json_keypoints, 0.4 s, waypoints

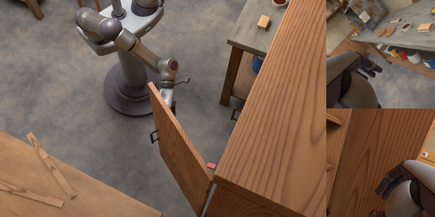R 717 -218 899, 50 -20 -85, 43 -79 44, 32, tips 16 27 137, 25 76 138, 6 76 137, -14 77 134. L 251 165 1051, -7 12 -99, 1 -99 -12, 106, tips 17 12 136, 28 -115 137, 5 -116 138, -18 -116 134. Camera 1213 -580 2290, -37 24 -90, 63 78 -5
{"right": {"points": [657.5, -194.2, 1000.1, 705.8, -197.5, 887.3, 728.0, -238.8, 910.0], "thumb": [16.4, 27.1, 136.7], "index": [24.7, 75.9, 137.5], "middle": [5.5, 75.6, 137.2], "ring": [-14.1, 76.8, 133.5]}, "left": {"points": [259.4, 150.8, 1170.3, 251.9, 102.4, 1044.1, 250.2, 227.1, 1058.8], "thumb": [16.6, 12.1, 135.8], "index": [28.4, -114.9, 137.3], "middle": [5.5, -115.6, 137.8], "ring": [-17.6, -116.0, 133.8]}}

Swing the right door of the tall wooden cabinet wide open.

{"right": {"points": [719.0, -211.2, 997.8, 768.1, -214.8, 885.1, 790.6, -257.2, 909.1], "thumb": [16.1, 27.5, 136.8], "index": [24.6, 75.4, 137.3], "middle": [5.5, 76.0, 137.1], "ring": [-14.6, 77.3, 133.4]}, "left": {"points": [258.4, 150.9, 1170.6, 252.2, 101.8, 1044.5, 249.5, 226.6, 1058.6]}}
